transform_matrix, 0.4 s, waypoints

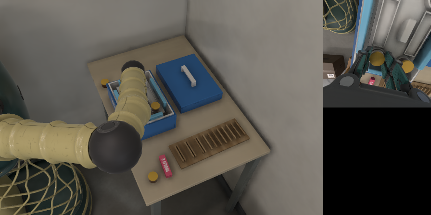R 585 -224 128, 1 0 -100, 99 -11 1, 36. Base. Camera 278 -939 1161, 31 52 -79, 86 -51 0
matrix: 0.114 0.994 0.006 0.585 0.994 -0.114 -0.001 -0.224 0.000 0.006 -1.000 0.128; gripper: 0.036
base: 0.000 0.000 0.000

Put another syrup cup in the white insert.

matrix: 0.114 0.994 0.001 0.586 0.994 -0.114 0.001 -0.224 0.002 0.001 -1.000 0.124; gripper: 0.051
